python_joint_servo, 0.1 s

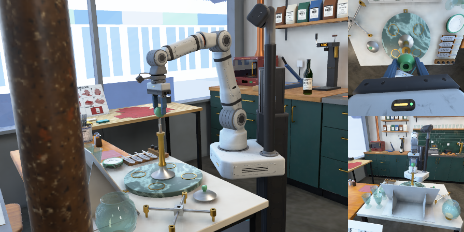R joints -32 8 98 0 74 0, 448 243 316, 0 0 -100, 54 -84 0, 48. Torso joints 399. Base. Camera 495 1560 557, -8 -98 -20, -99 9 -5
arm.servo_j([-0.561, 0.131, 1.707, -0.002, 1.300, -0.004])
arm.gripper.move(0.048)
torso.move(0.399)
base.move(0.000, 0.000, 0.000)

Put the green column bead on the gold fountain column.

arm.servo_j([-0.561, 0.134, 1.726, -0.002, 1.277, -0.004])
arm.gripper.move(0.038)
